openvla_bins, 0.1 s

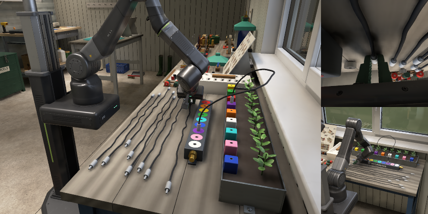R 146 -29 1116, 17 38 91, -97 -9 22, 11. Base. Camera 1278, -1 -92 -39

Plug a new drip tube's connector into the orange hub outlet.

128 120 122 123 124 128 0 128 128 128
